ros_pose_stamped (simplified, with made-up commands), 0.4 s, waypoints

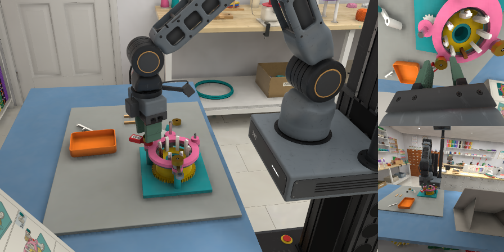R 495 65 116, -1 0 -100, -38 93 0, 38. Base. Camera 529 799 573, -15 -84 -52, -99 16 3
pose: {position: {x: 0.4954, y: 0.0651, z: 0.1160}, orientation: {x: 0.193, y: -0.981, z: 0.001, w: 0.004}}
gripper: {position: 0.0379}
base: {forward: 0.0000, left: 0.0000, turn_left: 0.000}

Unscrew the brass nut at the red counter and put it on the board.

pose: {position: {x: 0.4954, y: 0.0652, z: 0.1109}, orientation: {x: 0.193, y: -0.981, z: 0.001, w: 0.004}}
